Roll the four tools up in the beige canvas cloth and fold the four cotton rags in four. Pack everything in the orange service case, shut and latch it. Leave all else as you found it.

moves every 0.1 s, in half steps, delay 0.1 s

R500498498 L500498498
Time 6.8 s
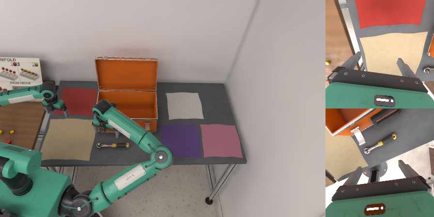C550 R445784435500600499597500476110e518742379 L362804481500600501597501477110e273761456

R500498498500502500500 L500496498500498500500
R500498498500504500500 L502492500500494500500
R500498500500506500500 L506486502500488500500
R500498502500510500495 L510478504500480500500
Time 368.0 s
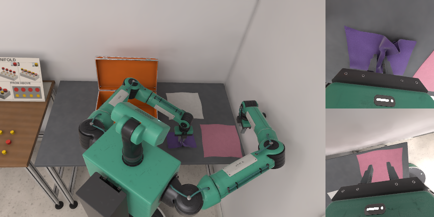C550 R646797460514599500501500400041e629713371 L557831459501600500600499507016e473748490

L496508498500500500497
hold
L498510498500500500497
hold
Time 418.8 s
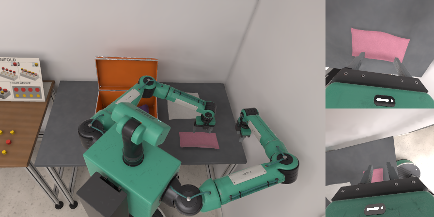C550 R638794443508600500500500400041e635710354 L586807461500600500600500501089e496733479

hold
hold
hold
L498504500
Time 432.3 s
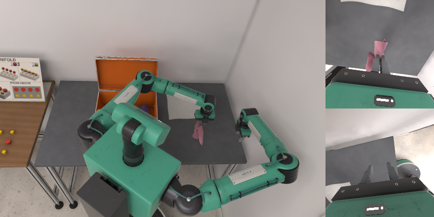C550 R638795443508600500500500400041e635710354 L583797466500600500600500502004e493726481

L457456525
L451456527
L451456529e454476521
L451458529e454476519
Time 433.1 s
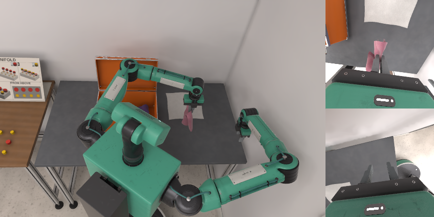C550 R638795443508600500500500400041e635710354 L564778478500600500600500502004e472715490

L451456529
L453458527
L457462525
L464468521
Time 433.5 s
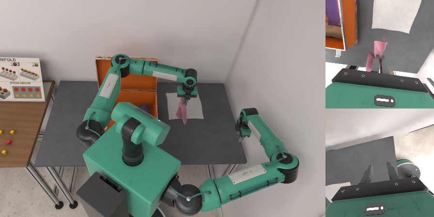C550 R638795443508600500500500400041e635710354 L554769485500600500600500502004e462710493

L476478513
L484486508
hold
hold
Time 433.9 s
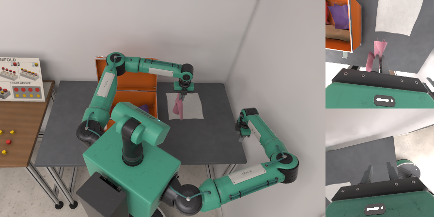C550 R638795443508600500500500400041e635710354 L549765488500600500600500502004e456709494

L498498498
hold
hold
hold
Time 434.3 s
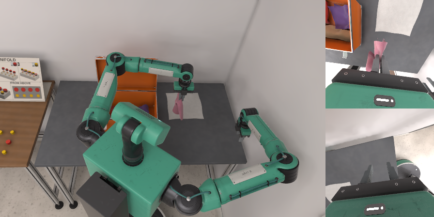C550 R638795443508600500500500400041e635710354 L549765488499600500600501502004e456708494

hold
hold
hold
hold
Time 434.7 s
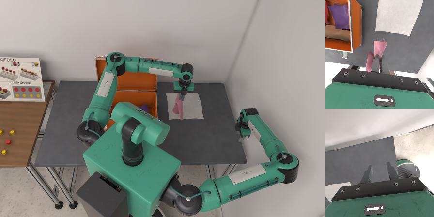C550 R638795443508600500500500400041e635710354 L549765488499600500600501502004e456708494

L488498502
L478496507502500498500
L460494515504500498500
L442492521506500500500e450494505
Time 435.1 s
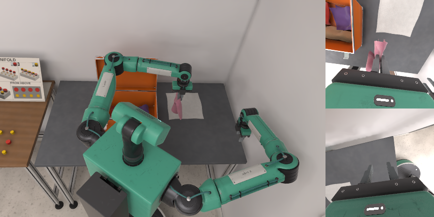C550 R638795443508600500500500400041e635710354 L546764489500600501600500502004e453709494

L425492526506498500500e436488503
L417490528506498500500e428496502
L415490530508500500500e424500500
L417492532508500500500
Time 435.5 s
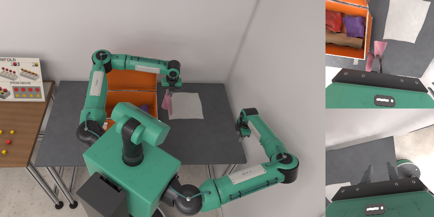C550 R638795443508600500500500400041e635710354 L530763495500600506600499503004e438707495

L415492532508500502500
L415492528508500502500
L415498524508500502500
L416504518506500500500e424510484
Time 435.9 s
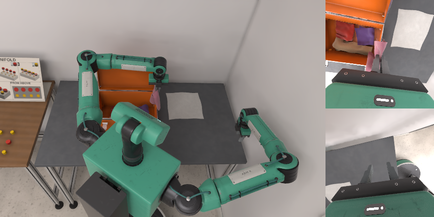C550 R638795443508600500500500400041e635710354 L512762502500599513600500503004e420708494

L414510514504500502500e420510480
L412512510504500502500
L414516508504500502500
L414518508506500502500
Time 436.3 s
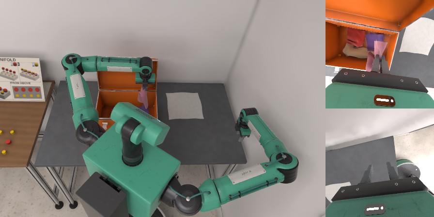C550 R638795443508600500500500400041e635710354 L492764506499599516600500503004e402711489

L412518508
L414516506504500502500
L414516506504500504500
L414516506504500504500
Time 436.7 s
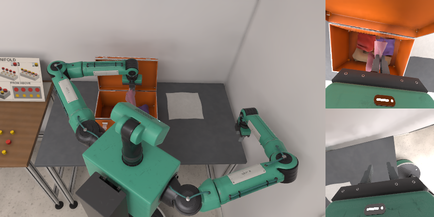C550 R638795443508600500500500400041e635710354 L473769508498598520600501503004e384717481

L422520506504500502500
L432524504504500502500
L444530503504500504500
L458536501
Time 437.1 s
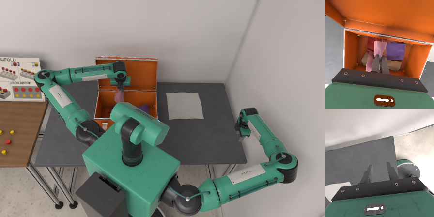C550 R637794443508600500500500400041e635710354 L457774510496597522600503503004e370724471

L470540499502500504500
L476542499502498504500
L484540500502500504500
L492536498502500504500
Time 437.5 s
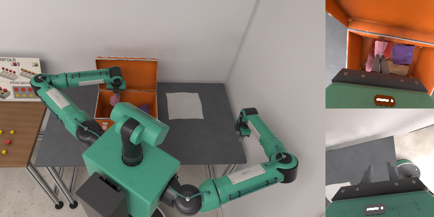C550 R638795443508600500500500400041e635710354 L450784510493597523600506503004e366727467

L498534498e508498506
L502532498500500502500e514496512
L508530498500500504500e518494518
L512528498
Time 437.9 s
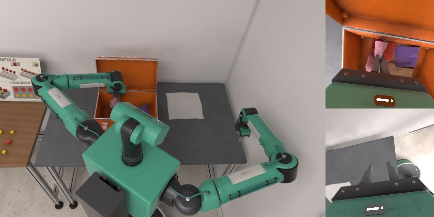C550 R637795443508600500500500400041e635710354 L450792510491597524600509503004e366727468

L520522500500500502500
L526518499498500502500
L532512499498500502500
L536510499498500502500
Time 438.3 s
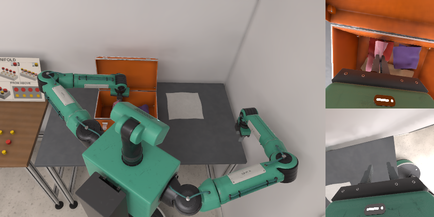C550 R637795443508600500500500400041e635710354 L455797511489597523599511503004e371727473

L538510499
L538508499500500502500
L536508499498500502500
L536510499498500502500
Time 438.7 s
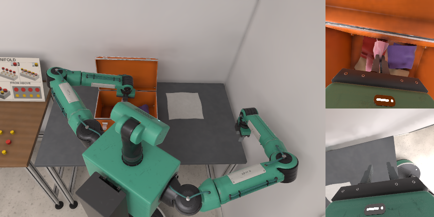C550 R638795443508600500500500400041e635710354 L463799511487597522599512503004e380726479

L536514499498500502500e547490529
L534514499e543494525
L534514501498500500500
L532518501496500500500
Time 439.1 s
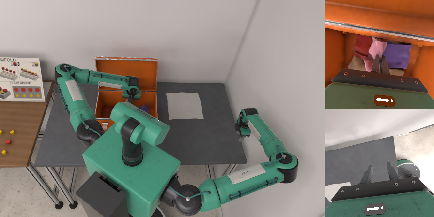C550 R638795443508600500500500400041e635710354 L471803511486597520599514503004e389725485

L532518501
L532518499498498498500
L532520499496498498500
L530522501496500498500
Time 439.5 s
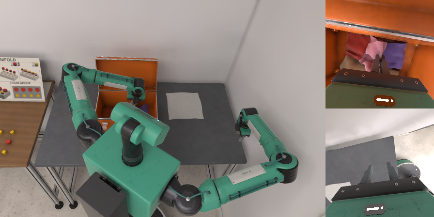C550 R638795443508600500500500400041e635710354 L479807512486598517599513504004e397726489

L526522501498500498500
L526522501496500498500
L524522501496500496500
L524522501496500496500
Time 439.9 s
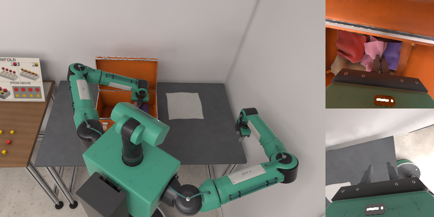C550 R638795443508600500500500400041e635710354 L485813513488598514599512503004e403728492

L522522501496500496500
L520520498496500496500
L520520500498500496500e524504509
L518518500498500494500
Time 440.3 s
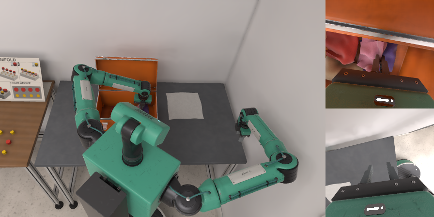C550 R638795443508600500500500400041e635710354 L490818513491599511600509503004e408731493

L516514500496500494500
L512512498496500496500
L508508498
L504506500500498498500
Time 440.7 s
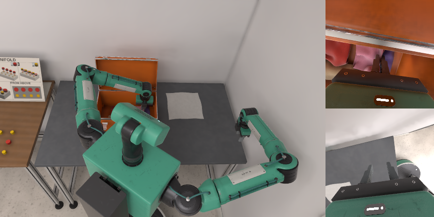C550 R638795443508600500500500400041e635710354 L493822513494599509600506503004e410732494

hold
L500498498
hold
hold
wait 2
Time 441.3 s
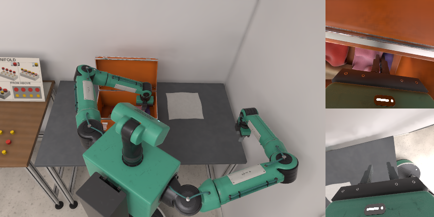C550 R638795443508600500500500400041e635710354 L494822513495599509600505504004e411733494

L500498498
L502498496
hold
hold
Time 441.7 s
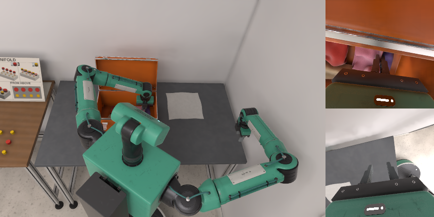C550 R638795443508600500500500400041e635710354 L494822513495599509600505504004e411733494

hold
L498498498500500500510
hold
hold
hold
